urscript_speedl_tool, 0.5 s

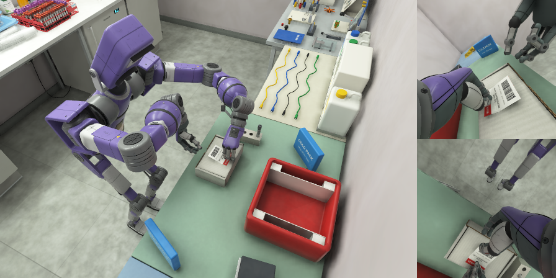R -47 880 709, 75 54 -38, -48 84 26, 23, tips 15 29 124, 24 64 125, 6 69 126, -10 41 66. L 80 919 702, -5 99 -14, 35 14 93, 0, tips 14 -46 122, 20 -52 126, 4 -51 124, -12 -51 122. Base. Camera 993, 0 76 65, 100 0 0

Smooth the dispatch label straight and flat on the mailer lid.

speedl(in_tool([0.130, -0.062, -0.067, 0.00, 0.00, 0.00]), a=5) # right
rq_move(202) # right
set_thumb([0.000, 0.000, 0.000]) # right
set_index([0.000, 0.000, 0.000]) # right
set_middle([0.001, -0.003, -0.001]) # right
set_ring([0.000, 0.000, 0.000]) # right
speedl(in_tool([0.061, -0.001, -0.037, 0.00, 0.00, 0.00]), a=5) # left
rq_move(255) # left
set_thumb([0.000, 0.000, 0.000]) # left
set_index([0.000, 0.000, 0.000]) # left
set_middle([0.000, 0.000, 0.000]) # left
set_ring([0.000, 0.000, 0.000]) # left
set_base([0.000, 0.000, 0.000])
